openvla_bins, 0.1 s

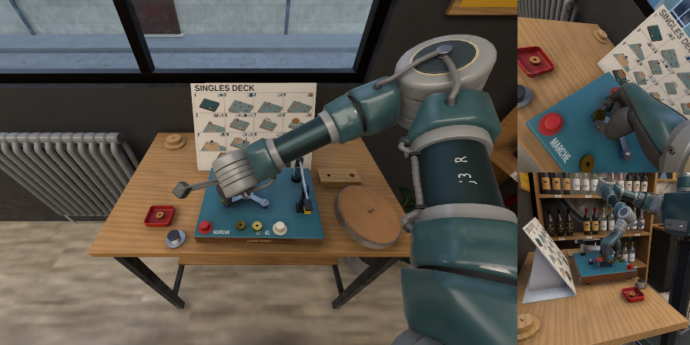R -90 73 575, 1 70 71, -35 -67 66, 11, tips 15 28 124, 15 64 125, 6 43 72, -10 40 63, -21 39 57. Base. Camera 1344, 0 -70 -71

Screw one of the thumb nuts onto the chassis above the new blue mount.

128 128 128 129 156 156 0 128 128 128 128 128 128 128 128 127 128 128 128 128 128 128 128 128 128
